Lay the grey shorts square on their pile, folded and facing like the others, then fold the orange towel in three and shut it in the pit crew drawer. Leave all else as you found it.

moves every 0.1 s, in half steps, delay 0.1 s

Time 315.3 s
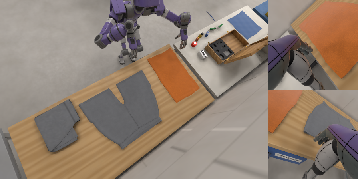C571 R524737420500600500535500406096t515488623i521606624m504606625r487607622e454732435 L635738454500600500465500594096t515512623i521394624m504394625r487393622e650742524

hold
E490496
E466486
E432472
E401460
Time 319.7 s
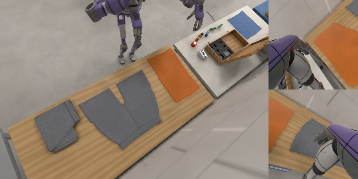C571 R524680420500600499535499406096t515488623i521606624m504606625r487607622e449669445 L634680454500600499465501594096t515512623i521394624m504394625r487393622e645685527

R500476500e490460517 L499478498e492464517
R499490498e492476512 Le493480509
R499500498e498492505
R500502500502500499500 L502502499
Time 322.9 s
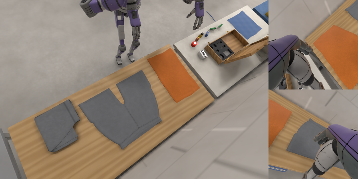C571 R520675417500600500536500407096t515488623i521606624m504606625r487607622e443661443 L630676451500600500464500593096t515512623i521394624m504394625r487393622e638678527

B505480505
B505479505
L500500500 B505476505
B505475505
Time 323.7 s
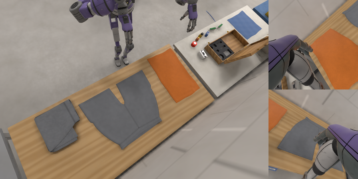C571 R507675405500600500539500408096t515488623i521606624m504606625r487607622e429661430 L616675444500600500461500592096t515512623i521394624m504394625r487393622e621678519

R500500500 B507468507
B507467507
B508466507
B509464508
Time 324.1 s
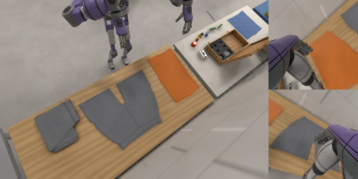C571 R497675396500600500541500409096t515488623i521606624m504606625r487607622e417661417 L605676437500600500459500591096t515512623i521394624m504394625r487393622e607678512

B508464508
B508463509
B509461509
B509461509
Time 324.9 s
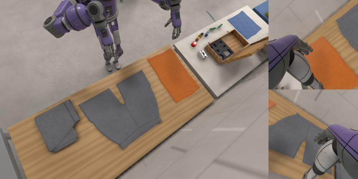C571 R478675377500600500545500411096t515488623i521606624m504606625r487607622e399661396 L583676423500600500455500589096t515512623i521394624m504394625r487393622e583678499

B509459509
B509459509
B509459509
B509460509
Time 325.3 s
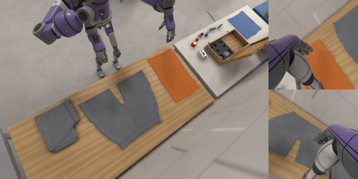C571 R466675365500600500548500412096t515488623i521606624m504606625r487607622e385661379 L570675414500600500452500588096t515512623i521394624m504394625r487393622e566678489

B509459509
B509460509
B509460509
B509461509
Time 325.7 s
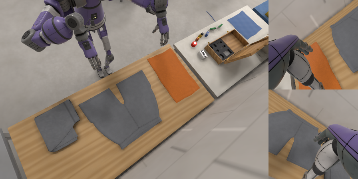C571 R457675355500600500550500413096t515488623i521606624m504606625r487607622e377661369 L560675407500600500450500587096t515512623i521394624m504394625r487393622e556678482

B509462508
B509463508
B508463508
B508464509
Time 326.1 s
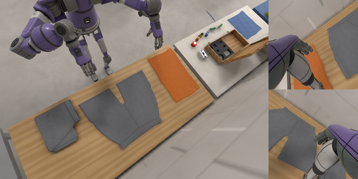C571 R447675342500600500553500415096t515488623i521606624m504606625r487607622e365661353 L548676397500600500447500585096t515512623i521394624m504394625r487393622e541678472

B508465508
B508466508
B507467507
B507469507
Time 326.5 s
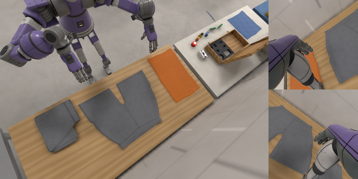C571 R439675332500600500555500416096t515488623i521606624m504606625r487607622e357661341 L539675389500600500445500584096t515512623i521394624m504394625r487393622e529678464

B507471506
B506472506
B506473506
B505475506
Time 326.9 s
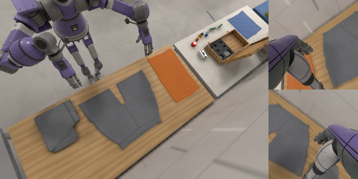C571 R432675323500600500556500417096t515488623i521606624m504606625r487607622e351661330 L531676382500600500444500583096t515512623i521394624m504394625r487393622e520678457

B505477505
B505478505
B505480505
B504482504
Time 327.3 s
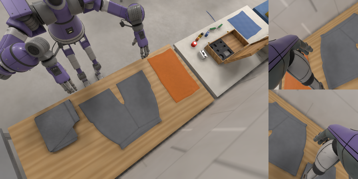C571 R427675317500600500557500418096t515488623i521606624m504606625r487607622e347661324 L526675378500600500443500582096t515512623i521394624m504394625r487393622e515678453

B503484503
B503486503
B503488503
B503489503
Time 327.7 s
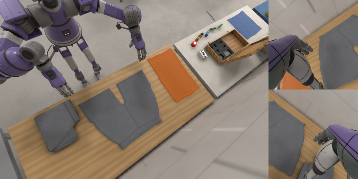C571 R423675312500600500558500419096t515488623i521606624m504606625r487607622e343661317 L521675373500600500442500581096t515512623i521394624m504394625r487393622e509678448

B502491502
B501494501
B501496501
hold
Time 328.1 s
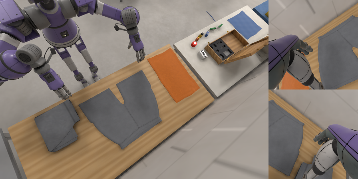C571 R422675309500600500559500419096t515488623i521606624m504606625r487607622e341661315 L519675371500600500441500581096t515512623i521394624m504394625r487393622e507678447

hold
hold
hold
hold
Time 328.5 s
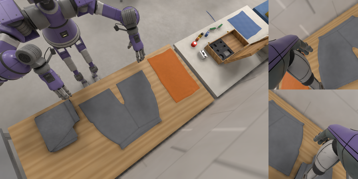C571 R422675309500600500559500419096t515488623i521606624m504606625r487607622e341661315 L519676371500600500441500581096t515512623i521394624m504394625r487393622e507678446

hold
E501502
E507515
E517535
E524548
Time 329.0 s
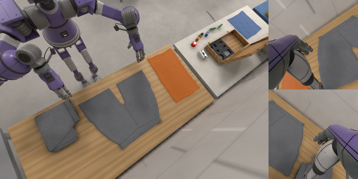C571 R422675309500600500559500419096t515488623i521606624m504606625r487607622e341661315 L519675371500600500441500581096t515512623i521394624m504394625r487393622e507678446

E521541
hold
hold
hold
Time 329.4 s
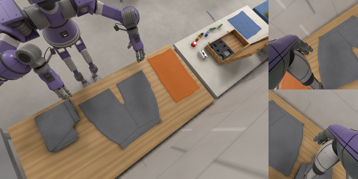C571 R422675309500600500559500419096t515488623i521606624m504606625r487607622e341661315 L519675371500600500441500581096t515512623i521394624m504394625r487393622e507678446

hold
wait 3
B501502501
B505506502
B509510504
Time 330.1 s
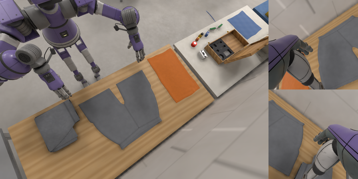C571 R422675309500600500559500419096t515488623i521606624m504606625r487607622e342661315 L519675371500600500441500581096t515512623i521394624m504394625r487393622e507678447

B514515506
B518520509
B522525510
B525528512
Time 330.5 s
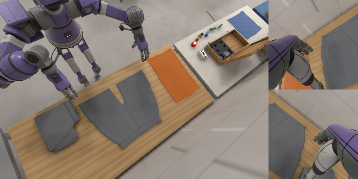C571 R434675309500600500561500421096t515488623i521606624m504606625r487607622e356661313 L530675373500600500439500579096t515512623i521394624m504394625r487393622e519678449

B528532513
B530535514
B531536515
B532536515
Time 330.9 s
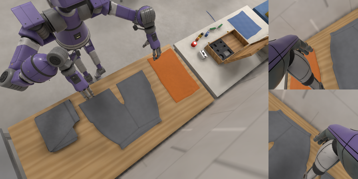C571 R455675309500600500563500423096t515488623i521606624m504606625r487607622e374661311 L548675377500600500437500577096t515512623i521394624m504394625r487393622e532678451

B532537515
B532537515
B532537516
B531536515
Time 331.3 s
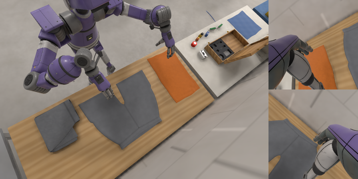C571 R481675311500600500567500426096t515488623i521606624m504606625r487607622e401661309 L572675383500600500433500574096t515512623i521394624m504394625r487393622e552678456

B529533514
B527530513
B524527511
B520523509
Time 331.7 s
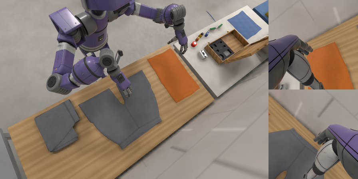C571 R506675314500600500570500429096t515488623i521606624m504606625r487607622e425661308 L593676390500600500430500571096t515512623i521394624m504394625r487393622e570678462

B516519508
B512514506
B508509504
hold
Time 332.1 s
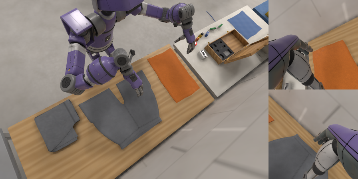C571 R521675316500600500572500430096t515488623i521606624m504606625r487607622e440661308 L606676394500600500428500570096t515512623i521394624m504394625r487393622e581678466

hold
hold
hold
hold
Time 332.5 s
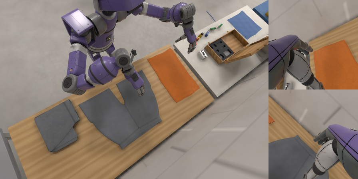C571 R521675316500600500572500431096t515488623i521606624m504606625r487607622e441661308 L606675394500600500428500569096t515512623i521394624m504394625r487393622e582678466

hold
R500508500 L500508500
R500520500501500501500e504518496 L500522500501500501500e504522496
R501534499e507536490 L501534499e507538490
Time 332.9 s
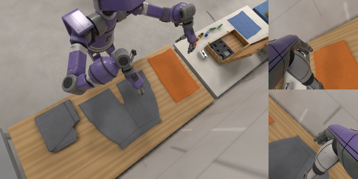C571 R522675316500600500572500431096t515488623i521606624m504606625r487607622e441661308 L607676394500600500428500569096t515512623i521394624m504394625r487393622e582678466

R501544499501500501500e509548489 L501544499e510550490
R501544499e506548489 L501544499500500500500e509550494
R500554500e504554490 L500554500e507556496
R500546500e506550492 L500546500e506550497
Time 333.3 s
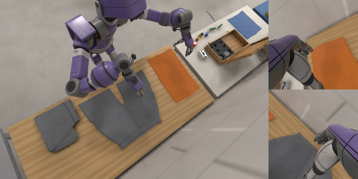C571 R522685316499600501572502431096t515488623i521606624m504606625r487607622e442670306 L607686394499600501428499569096t515512623i521394624m504394625r487393622e583688465

R500538500e506544492 L499538501e506544497
R500536500e506542494 L499536501e506542497
R500534500e506540494 L500534500e506540497
R500534500e506538494 L500532500e506538497
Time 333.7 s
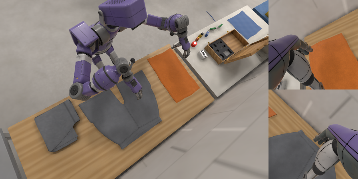C571 R522695316499600501572501431096t515488623i521606624m504606625r487607622e443681304 L607695394499600501428499569096t515512623i521394624m504394625r487393622e585698464

R499536501e503540494 L500536500e506540497
R499540501e503542494 L500540500e504544499
R500538500e503540494 L500538500499500499500e504542499
R500542500e503544494 L500542500e503544500
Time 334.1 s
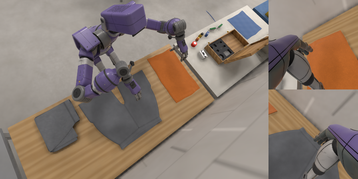C571 R522704316499600501572501431096t515488623i521606624m504606625r487607622e444692303 L607704394499600501428499569096t515512623i521394624m504394625r487393622e586710464

R500538500e504542496 L500538500e504542499
R500538500499500499500e501540496 L500538500e504540499
R500542500e501542496 L500542500e503542500
R500540500e501542496 L500540500e503540500
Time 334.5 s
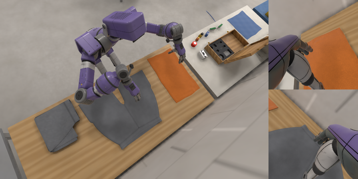C571 R522711316500600501572501431096t515488623i521606624m504606625r487607622e445698302 L607712394500600500428500569096t515512623i521394624m504394625r487393622e586716464

R500534500e504538496 L500534500e504536499
R500524500e507530496 L499524501e507530496
Re504518496
L500502500499500499500
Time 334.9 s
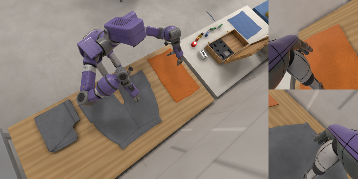C571 R522718316500600500572500431096t515488623i521606624m504606625r487607622e446706301 L607719394500600500428500569096t515512623i521394624m504394625r487393622e587724463

hold
L500502500
hold
hold
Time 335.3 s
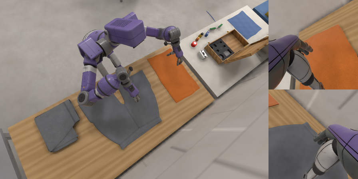C571 R522718316500600500572500431096t515488623i521606624m504606625r487607622e446707301 L607719394500600500428501569096t515512623i521394624m504394625r487393622e588725463

R499502501
R503506506504498499500
R507512513510496499500
R510516521518494499500
R515522530525492498500e496510501
